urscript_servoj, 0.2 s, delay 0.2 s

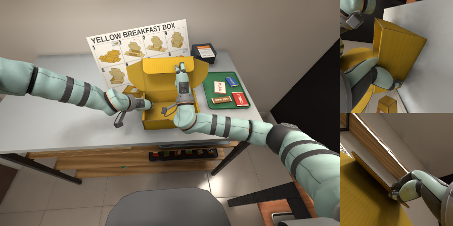R joints 49 33 -68 100 -43 -92 131, 561 -71 1057, 99 1 -12, 12 0 99, 1, tips 15 32 104, 20 45 106, 4 46 105. L joints 95 45 -120 101 6 -20 66, 520 76 880, 52 7 -85, -12 99 0, 4, tips 10 -33 103, 18 -50 104, 4 -51 105. Torso joints 284. Base. Camera 110 -6 1403, 58 -4 -81, -7 -100 0
servoj([0.8480, 0.5728, -1.1817, 1.7409, -0.7459, -1.6034, 2.2838]) # right
rq_move(252) # right
set_thumb([0.015, 0.032, 0.104]) # right
set_index([0.020, 0.045, 0.106]) # right
set_middle([0.004, 0.046, 0.105]) # right
servoj([1.6573, 0.7871, -2.0881, 1.7576, 0.1006, -0.3425, 1.1476]) # left
rq_move(241) # left
set_thumb([0.010, -0.033, 0.103]) # left
set_index([0.018, -0.050, 0.104]) # left
set_middle([0.004, -0.051, 0.105]) # left
set_torso([0.284])
set_base([0.000, 0.000, 0.0000])

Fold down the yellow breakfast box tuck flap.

servoj([0.8140, 0.6071, -1.1485, 1.9363, -0.6189, -1.6312, 2.1212]) # right
rq_move(240) # right
set_thumb([0.015, 0.029, 0.105]) # right
set_index([0.020, 0.046, 0.107]) # right
set_middle([0.004, 0.047, 0.105]) # right
servoj([1.6398, 0.7891, -2.0780, 1.7576, 0.0861, -0.3554, 1.1452]) # left
rq_move(228) # left
set_thumb([0.010, -0.031, 0.104]) # left
set_index([0.018, -0.051, 0.104]) # left
set_middle([0.004, -0.052, 0.105]) # left
set_base([0.000, 0.000, -0.0001])
